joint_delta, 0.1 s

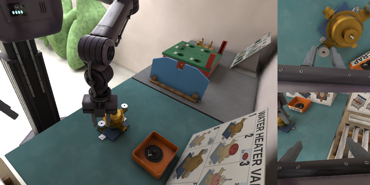R joints -22 127 -44 144 39 -18 -103, 385 -270 194, 74 30 -60, 42 -91 5, 110. L joints 88 5 -109 75 -71 3 113, 494 -13 87, 0 0 -100, 73 68 0, 35. Torso joints 745. Base. Camera 799 -279 548, -42 68 -61, 80 59 11

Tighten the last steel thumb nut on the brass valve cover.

R504506498502500501504500 L498500506499494498773500 T498 B500500500
